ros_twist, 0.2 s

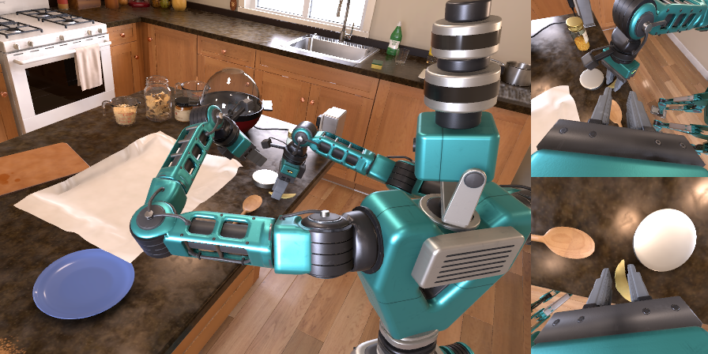R 545 124 15, 10 24 -97, 92 -38 0, 30. L 491 216 173, 26 -70 -66, -96 -26 -9, 29. Camera -408 508 700, 80 -29 -53, -28 -96 9

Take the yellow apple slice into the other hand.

right_twist: {linear: {x: -0.001, y: 0.007, z: 0.010}, angular: {x: 0.00, y: 0.00, z: 0.00}}
right_gripper: {position: 0.027}
left_twist: {linear: {x: -0.002, y: -0.001, z: 0.001}, angular: {x: 0.00, y: 0.00, z: 0.00}}
left_gripper: {position: 0.029}
